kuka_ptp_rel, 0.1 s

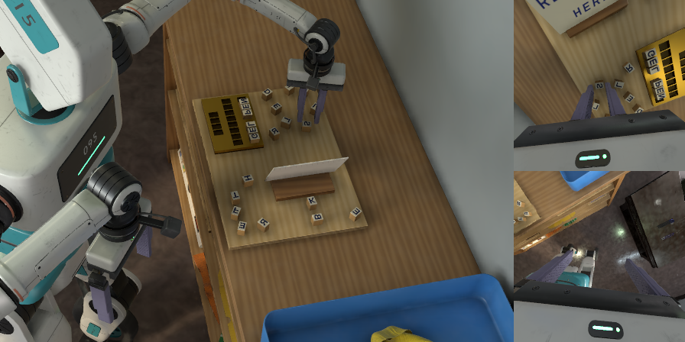R joints 137 50 -100 119 -51 98 -111, 316 -197 310, 0 0 -100, 0 -100 0, 128. L joints 109 78 -120 88 -86 79 -63, 425 515 60, 0 0 -100, -95 -30 0, 29. Torso joints 394. Base. Camera 706 -800 1507, -18 60 -78, 93 37 7

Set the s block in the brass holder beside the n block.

; hold
